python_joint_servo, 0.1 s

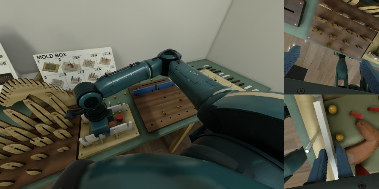R joints 89 20 -94 115 88 -87 15, 340 -15 51, 0 0 -100, 99 -17 0, 17. L joints -25 135 36 91 130 -92 25, 438 325 298, 0 0 -100, 0 -100 0, 110. Torso joints 377. Base. Head -31 43. Camera 100 -43 440, 62 -38 -68, -52 -85 0
right.servo_j([1.558, 0.346, -1.636, 2.010, 1.531, -1.510, 0.267])
right.gripper.move(0.017)
left.servo_j([-0.434, 2.360, 0.635, 1.580, 2.271, -1.605, 0.443])
left.gripper.move(0.110)
torso.move(0.377)
base.move(0.000, 0.000, 0.000)
head.move(-0.549, 0.750)

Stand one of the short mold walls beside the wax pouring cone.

right.servo_j([1.570, 0.347, -1.622, 2.011, 1.549, -1.521, 0.267])
right.gripper.move(0.022)
head.move(-0.548, 0.750)
